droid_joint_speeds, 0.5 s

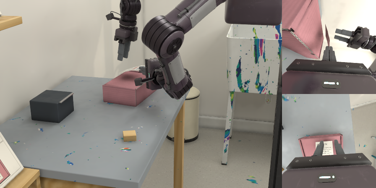R joints 85 18 -98 78 -75 -13 -25, 559 -60 149, 19 -1 -98, -9 -100 0, 36. L joints 49 40 -121 98 56 -5 -38, 452 1 119, 71 -70 -8, 6 -6 100, 0. Torso joints 810. Base. Camera -66 1453 576, 32 -88 -34, -94 -34 -2

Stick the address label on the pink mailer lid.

[-0.18, -0.35, -0.07, -0.63, 0.00, 0.29, -0.25, 0.67, -0.10, -0.13, -0.03, -0.26, 0.08, 0.06, 0.09, 1.00, 0.000, 0.000, 0.000, 0.000]
